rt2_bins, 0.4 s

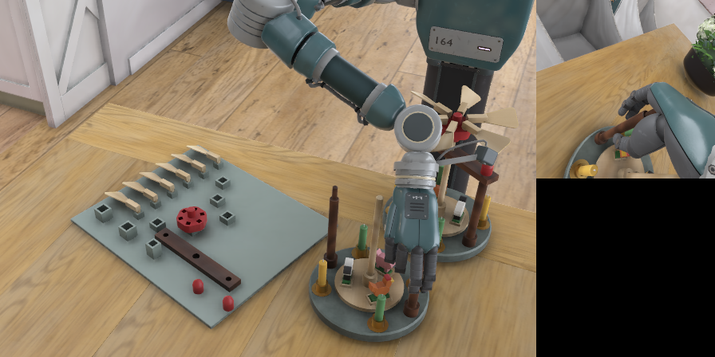R 570 64 114, 6 5 -100, 96 27 7, 28, tips 14 25 124, 24 68 125, 6 68 125, -10 40 66, -22 39 60. Base. Camera 1322 143 869, -72 -32 -62, -40 92 0

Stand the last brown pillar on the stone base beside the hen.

0 128 128 132 128 128 128 178 129 127 128 128 128 128 128 128 128 128 128 128 128 128 128 128 128 128
